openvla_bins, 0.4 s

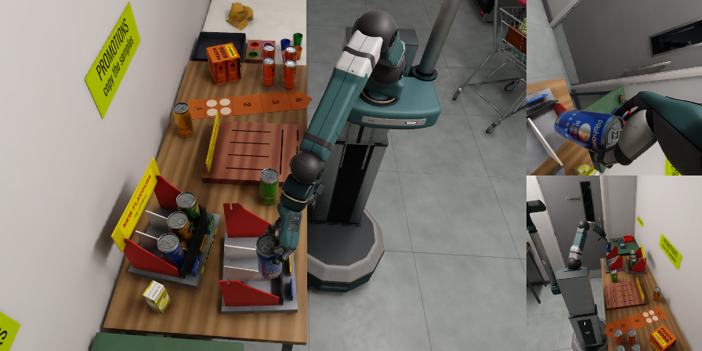R 20 182 980, -52 49 70, 12 86 -50, 41, tips 16 9 125, 16 85 126, 6 45 63. Base. Camera 2110, -1 -62 -78

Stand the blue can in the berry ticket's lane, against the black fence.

128 137 140 128 128 128 70 128 128 128 128 128 128 128 128 128 128 128 128
